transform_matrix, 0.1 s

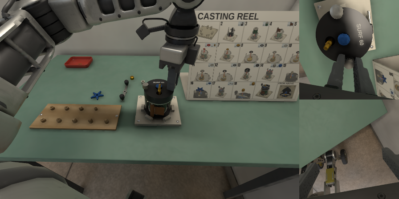R 400 -357 1075, 0 0 -100, 0 -100 0, 110. L 407 75 977, 0 0 -100, 100 -9 0, 17. Base. Head 22 45. Camera 115 30 1203, 65 26 -71, 37 -93 0
right matrix: 1.000 0.000 0.000 0.400 0.000 -1.000 0.001 -0.357 0.000 -0.001 -1.000 1.075; gripper: 0.110
left matrix: 0.089 0.996 -0.002 0.407 0.996 -0.089 -0.002 0.075 -0.003 -0.002 -1.000 0.977; gripper: 0.017
base: 0.000 0.000 0.000
head: 0.379 0.790

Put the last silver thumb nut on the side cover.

right matrix: 1.000 0.000 0.000 0.400 0.000 -1.000 0.000 -0.357 0.000 0.000 -1.000 1.075
left matrix: 0.554 0.833 -0.003 0.408 0.833 -0.554 -0.001 0.075 -0.003 -0.002 -1.000 0.976; gripper: 0.000
